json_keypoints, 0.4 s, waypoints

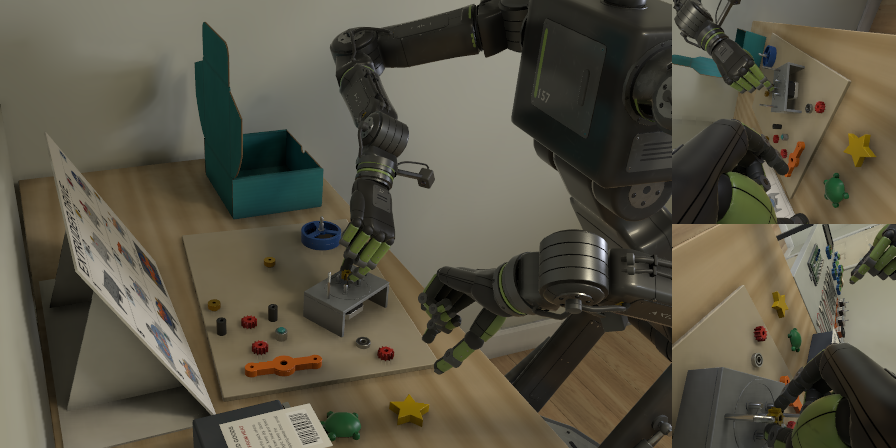R 446 26 887, 50 3 -86, -1 100 3, 5, tips 16 32 124, 16 61 126, 6 44 67, -10 41 61, -22 40 55. L 446 327 958, 53 -10 -84, 17 98 0, 25, tips 15 -19 124, 15 -74 125, 6 -44 75, -10 -40 66, -22 -39 60. Base. Camera 826 994 1529, -30 -83 -48, -95 32 5
{"right": {"points": [385.1, 22.7, 990.3, 445.6, 13.3, 886.3, 445.5, 38.6, 887.0], "thumb": [15.5, 32.1, 124.5], "index": [15.9, 60.6, 126.0], "middle": [6.3, 44.2, 67.3], "ring": [-10.0, 41.3, 60.6], "little": [-21.6, 40.3, 54.7]}, "left": {"points": [382.6, 338.0, 1059.6, 450.1, 348.7, 958.4, 442.3, 304.3, 958.5], "thumb": [14.8, -19.0, 124.5], "index": [15.3, -74.5, 125.3], "middle": [6.2, -43.6, 74.6], "ring": [-10.0, -40.1, 66.4], "little": [-21.6, -39.3, 60.1]}, "base": [0.0, 0.0, 0.000]}

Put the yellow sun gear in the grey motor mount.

{"right": {"points": [384.3, 23.1, 983.0, 444.9, 16.3, 879.1, 444.8, 36.3, 879.6], "thumb": [16.1, 37.1, 123.4], "index": [16.5, 55.3, 124.7], "middle": [6.2, 44.1, 66.8], "ring": [-10.0, 41.4, 60.6], "little": [-21.2, 40.2, 54.7]}, "left": {"points": [382.6, 337.9, 1059.6, 450.1, 348.4, 958.4, 442.4, 304.4, 958.6], "thumb": [15.2, -18.8, 124.1], "index": [15.6, -73.9, 124.9], "middle": [6.1, -43.6, 74.7], "ring": [-10.0, -40.1, 66.6], "little": [-21.3, -39.4, 60.1]}}
